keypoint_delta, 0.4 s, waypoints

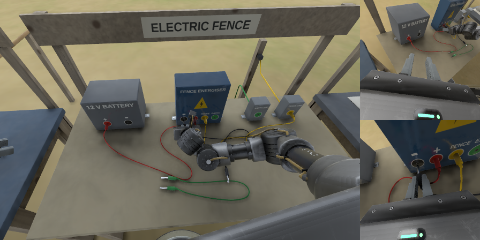R 24 621 477, -6 62 78, 100 0 8, 12. L -463 382 227, 50 57 65, 79 0 -62, 30. Base. Camera 680, 0 77 64, 100 0 0

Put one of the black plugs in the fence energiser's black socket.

R499501512511499501488499499 L500500500 B500500500
